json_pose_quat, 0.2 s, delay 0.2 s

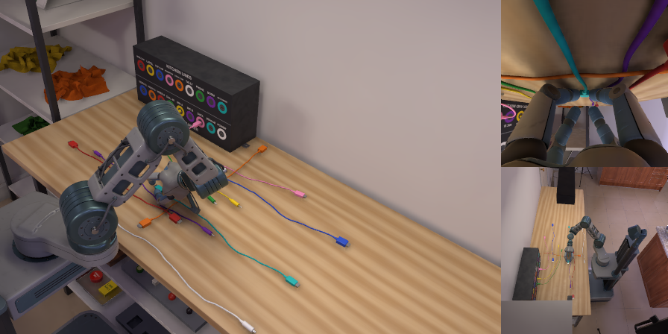R 435 -22 28, 7 79 -61, -67 49 55, 29, tips 0 -24 158, 24 0 158, 0 24 158, -24 0 158. Base. Camera -324 -940 1026, 63 48 -62, 64 -77 5
{"arm": {"position": [0.435, -0.022, 0.028], "rotation": [0.187, -0.309, 0.844, 0.397], "gripper": 0.029, "thumb": [0.000, -0.024, 0.158], "index": [0.024, 0.000, 0.158], "middle": [0.000, 0.024, 0.158], "ring": [-0.024, 0.000, 0.158]}, "base": [0.000, 0.000, 0.000]}

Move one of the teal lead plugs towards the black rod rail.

{"arm": {"position": [0.435, -0.021, 0.026], "rotation": [0.186, -0.309, 0.844, 0.397], "gripper": 0.018, "thumb": [0.000, -0.020, 0.155], "index": [0.017, 0.000, 0.154], "middle": [0.000, 0.017, 0.155], "ring": [-0.018, 0.000, 0.155]}}
